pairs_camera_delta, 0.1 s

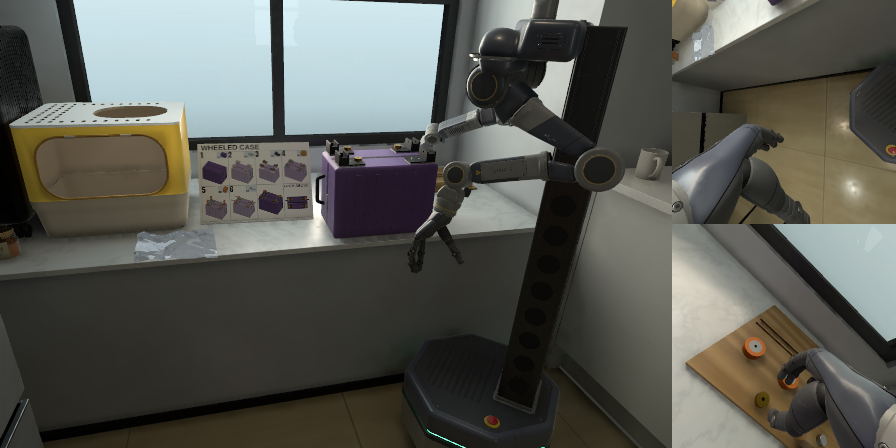R 333 -219 2046, -2 91 41, -39 -39 84, 43, tips 15 18 125, 24 75 125, 7 76 126, -10 41 66, -21 39 60. L 266 103 1199, 22 97 -5, 81 -21 -55, 96, tips 15 12 123, 21 -106 124, 4 -106 125, -13 -107 122, -28 -104 102. Base. Camera 1392, 3 -91 -41

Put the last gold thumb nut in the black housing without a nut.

R: position x=-2 y=+17 z=+8 rotation rx=+0.3 ry=+0.0 rz=+0.2 grip=+1 thumb thumb_x=+0 thumb_y=+0 thumb_z=+0 index index_x=+0 index_y=+0 index_z=+0 middle middle_x=+0 middle_y=+0 middle_z=+0 ring ring_x=+0 ring_y=+0 ring_z=+0 little little_x=+0 little_y=+0 little_z=-1 | L: position x=+0 y=+0 z=+0 rotation rx=+0.0 ry=+0.0 rz=-0.1 | base forward=+0 left=+0 turn_left=+0.0
